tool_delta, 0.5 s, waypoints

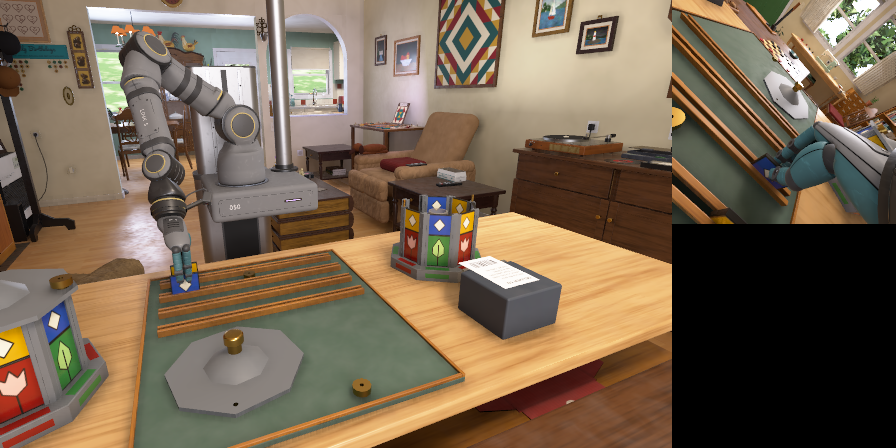R -294 329 687, 0 100 0, 37 0 -93, 0, tips 13 32 105, 18 44 106, 4 45 105. Base. Camera 381, -1 32 95, 100 2 0

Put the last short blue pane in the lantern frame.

R525511434501500500499t501512495i499491497m500498499
